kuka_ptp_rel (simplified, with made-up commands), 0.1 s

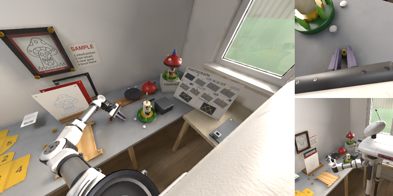R joints -37 73 93 73 61 90 101, 725 -124 778, -50 -49 -71, -70 72 0, 15. Torso joints 618. Base. Head -31 43. Camera 241 -43 1415, 63 -38 -68, -52 -85 0

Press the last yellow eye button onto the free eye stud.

PTP_REL {A1 -0.25, A2 0.27, A3 -0.24, A4 0.55, A5 -0.13, A6 0.01, A7 -0.27}
GRIP(0.0)
